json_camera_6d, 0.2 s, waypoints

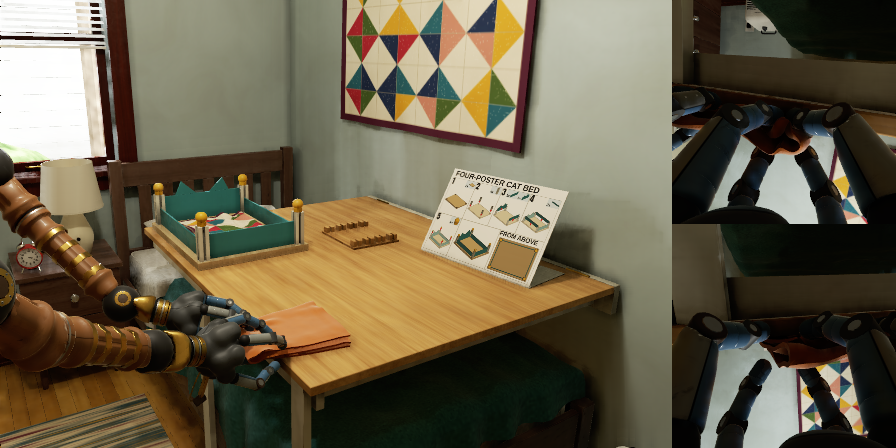R -146 275 1259, 69 15 71, -25 -87 42, 53, tips 0 -35 179, 37 0 179, 0 38 179, -35 0 179. L -215 252 1361, 93 26 27, -37 55 75, 13, tips 0 16 178, 16 2 178, -3 -16 179, -17 -3 178. Base. Camera 645, 2 -96 -29
{"right": {"position": [-0.146, 0.275, 1.259], "rotation": [-0.679, 0.472, 0.562, -0.253, -0.869, 0.424], "gripper": 0.053, "thumb": [0.000, -0.035, 0.179], "index": [0.037, 0.000, 0.179], "middle": [0.000, 0.038, 0.179], "ring": [-0.035, 0.000, 0.179]}, "left": {"position": [-0.215, 0.252, 1.361], "rotation": [-0.047, 0.795, -0.605, -0.374, 0.547, 0.748], "gripper": 0.013, "thumb": [0.000, 0.016, 0.178], "index": [0.016, 0.002, 0.178], "middle": [-0.003, -0.016, 0.179], "ring": [-0.017, -0.003, 0.178]}, "base": [0.000, 0.000, 0.000]}

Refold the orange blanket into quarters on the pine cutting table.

{"right": {"position": [-0.147, 0.276, 1.261], "rotation": [-0.686, 0.468, 0.557, -0.258, -0.872, 0.416], "gripper": 0.044, "thumb": [0.000, -0.030, 0.179], "index": [0.031, 0.000, 0.179], "middle": [0.000, 0.033, 0.179], "ring": [-0.030, 0.000, 0.179]}, "left": {"position": [-0.215, 0.252, 1.361], "rotation": [-0.048, 0.795, -0.605, -0.377, 0.547, 0.748], "gripper": 0.000, "thumb": [0.000, -0.008, 0.162], "index": [-0.019, 0.000, 0.153], "middle": [0.000, 0.020, 0.153], "ring": [0.016, 0.000, 0.154]}, "base": [0.000, 0.000, 0.000]}
